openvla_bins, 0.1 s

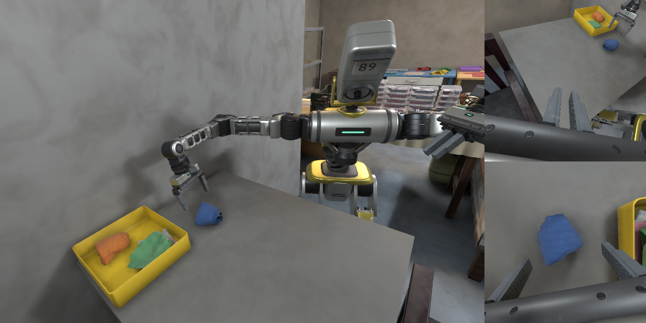R -177 138 904, 31 87 39, -52 50 -69, 110. L 482 -24 594, -70 68 21, -17 -44 88, 14. Base. Camera 637, -8 -89 -45

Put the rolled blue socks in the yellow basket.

132 130 132 128 119 124 255 128 128 128 128 128 128 32 128 128 128
